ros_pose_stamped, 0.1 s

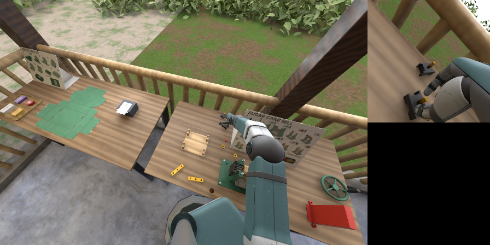R 459 597 807, 0 0 -100, 57 82 0, 10, tips 15 29 125, 15 65 125, 6 43 73. Base. Head 68 57. Camera -34 238 1628, 20 50 -84, 93 -37 0
pose: {position: {x: 0.4591, y: 0.5968, z: 0.8067}, orientation: {x: 0.299, y: 0.954, z: -0.001, w: 0.001}}
gripper: {position: 0.0103}
thumb: {thumb_x: 0.0147, thumb_y: 0.0286, thumb_z: 0.1245}
index: {index_x: 0.0150, index_y: 0.0646, index_z: 0.1253}
middle: {middle_x: 0.0062, middle_y: 0.0433, middle_z: 0.0734}
base: {forward: 0.0000, left: 0.0000, turn_left: 0.000}
head: {pan: 1.193, tilt: 1.000}

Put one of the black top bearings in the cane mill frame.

pose: {position: {x: 0.4600, y: 0.5966, z: 0.8065}, orientation: {x: 0.299, y: 0.954, z: -0.001, w: 0.000}}
gripper: {position: 0.0090}
thumb: {thumb_x: 0.0148, thumb_y: 0.0316, thumb_z: 0.1246}
index: {index_x: 0.0149, index_y: 0.0620, index_z: 0.1252}
middle: {middle_x: 0.0057, middle_y: 0.0438, middle_z: 0.0739}
